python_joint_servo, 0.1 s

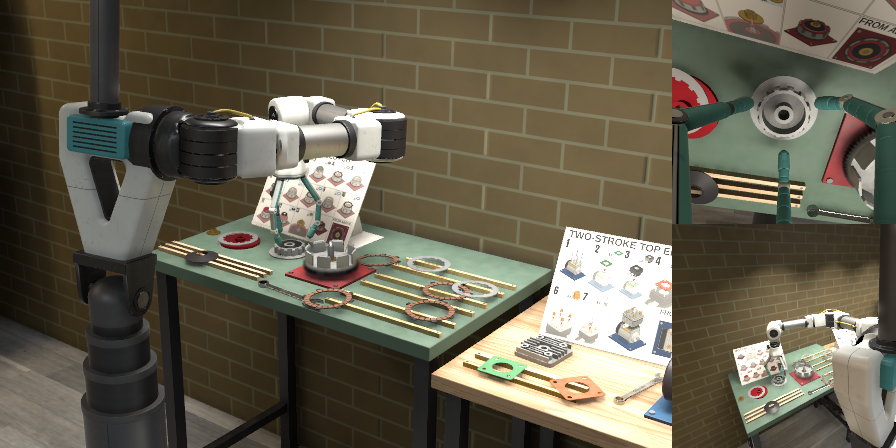R joints 92 29 -90 87 -94 87 -3, 568 -46 47, 0 0 -100, -49 -87 0, 81, tips 0 -47 199, 41 24 199, -41 23 199. Torso joints 261. Camera -1306 -1212 827, 83 46 -32, 48 -88 -1
arm.servo_j([1.599, 0.514, -1.577, 1.519, -1.646, 1.517, -0.051])
arm.gripper.move(0.081)
arm.move_thumb(0.000, -0.047, 0.199)
arm.move_index(0.041, 0.024, 0.199)
arm.move_middle(-0.041, 0.023, 0.199)
torso.move(0.261)

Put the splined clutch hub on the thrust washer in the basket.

arm.servo_j([1.597, 0.513, -1.578, 1.518, -1.650, 1.514, -0.051])
arm.gripper.move(0.082)
arm.move_thumb(0.000, -0.048, 0.199)
arm.move_middle(-0.041, 0.024, 0.199)
